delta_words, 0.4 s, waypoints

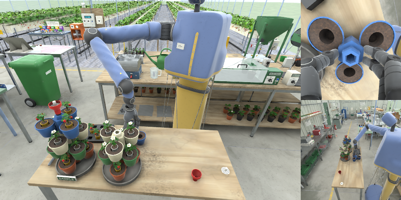R -131 802 850, 0 100 1, 56 0 83, 56, tips 0 -40 176, 15 39 178, -15 39 178. Base. Camera 895, 0 54 84, 100 -1 0

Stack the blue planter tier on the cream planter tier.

R left 4 up 75 near 3 tipaway 0 close 15t500524493i500481496m500481496 B500500500
